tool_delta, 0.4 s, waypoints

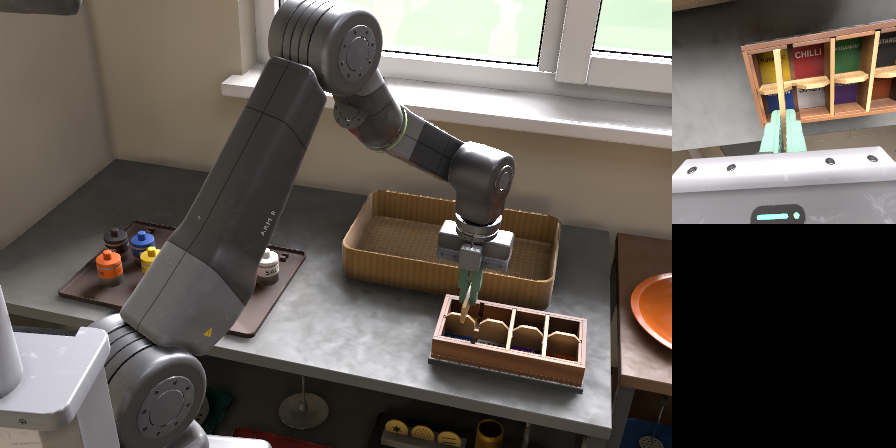R 219 740 1009, -1 100 0, 94 1 -35, 5. Base. Camera 858, 0 51 86, 100 0 0

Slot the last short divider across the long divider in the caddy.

R503521526499500493495 B500500500
